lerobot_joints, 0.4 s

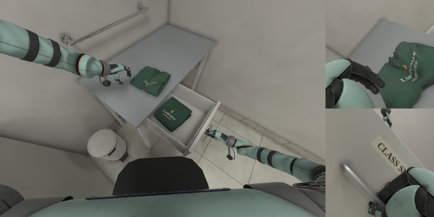R joints 8 62 -58 78 7 58 3, 335 -300 57, 42 51 -75, 48 57 67, 0, tips 14 39 103, 17 45 105, 4 42 103. L joints 125 54 -145 104 -43 -11 174, 563 166 323, 13 -11 -99, -78 61 -17, 45, tips 12 -10 104, 18 -68 105, 3 -68 105. Torso joints 233. Base. Head -3 52. Camera 137 -3 732, 51 -3 -86, -5 -100 1
{"right_j1.pos": 8.4, "right_j2.pos": 61.7, "right_j3.pos": -58.4, "right_j4.pos": 77.5, "right_j5.pos": 6.9, "right_j6.pos": 57.9, "right_j7.pos": 3.2, "right_grip.pos": 0, "right_thumb_x.pos": 13.8, "right_thumb_y.pos": 39.2, "right_thumb_z.pos": 102.5, "right_index_x.pos": 16.7, "right_index_y.pos": 45.2, "right_index_z.pos": 105.0, "right_middle_x.pos": 4.0, "right_middle_y.pos": 41.6, "right_middle_z.pos": 103.2, "left_j1.pos": 124.6, "left_j2.pos": 54.1, "left_j3.pos": -145.0, "left_j4.pos": 104.1, "left_j5.pos": -43.1, "left_j6.pos": -11.1, "left_j7.pos": 173.6, "left_grip.pos": 56, "left_thumb_x.pos": 12.5, "left_thumb_y.pos": -10.2, "left_thumb_z.pos": 104.4, "left_index_x.pos": 17.7, "left_index_y.pos": -68.0, "left_index_z.pos": 105.3, "left_middle_x.pos": 3.4, "left_middle_y.pos": -68.2, "left_middle_z.pos": 105.1, "t1.pos": 232.5, "forward.pos": 0.0, "left.pos": 0.0, "turn_left.pos": 0.0, "pan.pos": -3.0, "tilt.pos": 51.6}

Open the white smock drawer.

{"right_j1.pos": 7.4, "right_j2.pos": 62.6, "right_j3.pos": -58.5, "right_j4.pos": 76.5, "right_j5.pos": 6.0, "right_j6.pos": 60.5, "right_j7.pos": 2.6, "right_grip.pos": 0, "right_thumb_x.pos": 16.0, "right_thumb_y.pos": 59.7, "right_thumb_z.pos": 90.9, "right_index_x.pos": 16.4, "right_index_y.pos": 27.5, "right_index_z.pos": 97.0, "right_middle_x.pos": 3.7, "right_middle_y.pos": 36.7, "right_middle_z.pos": 100.5, "left_j1.pos": 124.7, "left_j2.pos": 54.0, "left_j3.pos": -145.1, "left_j4.pos": 104.1, "left_j5.pos": -42.9, "left_j6.pos": -11.2, "left_j7.pos": 173.6, "left_grip.pos": 57, "left_thumb_x.pos": 12.6, "left_thumb_y.pos": -10.2, "left_thumb_z.pos": 104.3, "left_index_x.pos": 17.5, "left_index_y.pos": -68.2, "left_index_z.pos": 105.4, "left_middle_x.pos": 3.9, "left_middle_y.pos": -68.5, "left_middle_z.pos": 105.1, "t1.pos": 232.5, "forward.pos": -0.1, "left.pos": 0.1, "turn_left.pos": 0.0, "pan.pos": -3.0, "tilt.pos": 51.6}
